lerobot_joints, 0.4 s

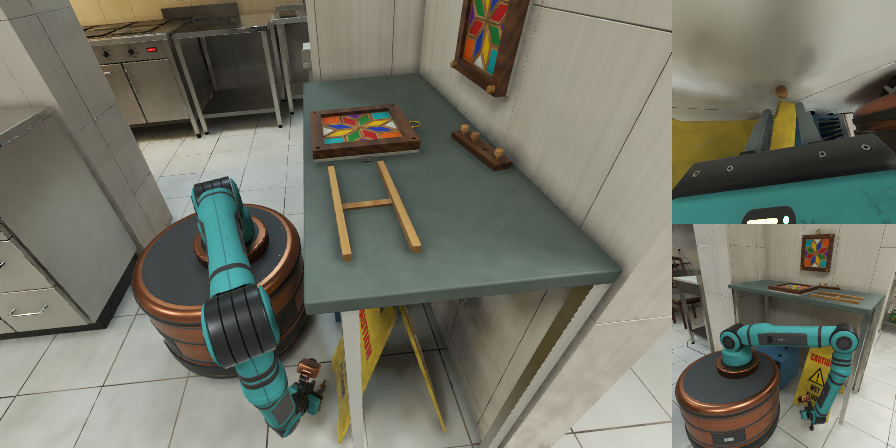R joints 73 75 115 59 44 168, 309 -365 51, 43 63 -64, -83 56 0, 32. Camera 396 -921 1232, 4 78 -63, 99 -10 -6
{"j1.pos": 73.1, "j2.pos": 75.4, "j3.pos": 115.3, "j4.pos": 59.3, "j5.pos": 43.6, "j6.pos": 167.7, "grip.pos": 29}

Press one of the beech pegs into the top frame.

{"j1.pos": 72.5, "j2.pos": 76.6, "j3.pos": 114.7, "j4.pos": 60.3, "j5.pos": 43.4, "j6.pos": 166.6, "grip.pos": 29}
